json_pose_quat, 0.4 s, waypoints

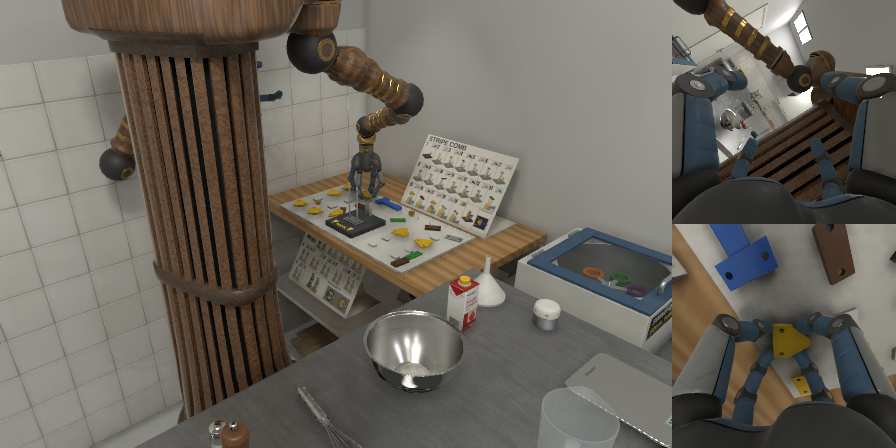R 726 -51 891, 0 0 -100, -2 100 0, 52, tips 0 -34 180, 37 0 180, 0 37 180, -36 0 180. L 258 94 1388, -25 -92 30, 38 19 90, 138, tips 0 79 179, 78 0 179, 0 -79 179, -78 0 179. Base. Camera -1034 -995 1714, 76 48 -44, 52 -85 -2
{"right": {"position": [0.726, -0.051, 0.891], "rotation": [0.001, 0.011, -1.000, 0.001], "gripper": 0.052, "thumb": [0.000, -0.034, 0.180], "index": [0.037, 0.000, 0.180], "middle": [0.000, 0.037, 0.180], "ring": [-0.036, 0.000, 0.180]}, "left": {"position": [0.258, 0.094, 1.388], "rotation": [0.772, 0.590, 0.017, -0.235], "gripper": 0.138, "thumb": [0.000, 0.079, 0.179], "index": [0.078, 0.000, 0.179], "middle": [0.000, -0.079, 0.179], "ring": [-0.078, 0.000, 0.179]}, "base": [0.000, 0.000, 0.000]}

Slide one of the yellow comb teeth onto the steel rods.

{"right": {"position": [0.723, -0.052, 0.909], "rotation": [0.001, 0.012, -1.000, 0.000], "gripper": 0.034, "thumb": [0.000, -0.021, 0.173], "index": [0.017, 0.000, 0.171], "middle": [0.000, 0.017, 0.171], "ring": [-0.019, 0.001, 0.172]}, "left": {"index": [0.079, 0.000, 0.179], "ring": [-0.079, 0.000, 0.179]}}
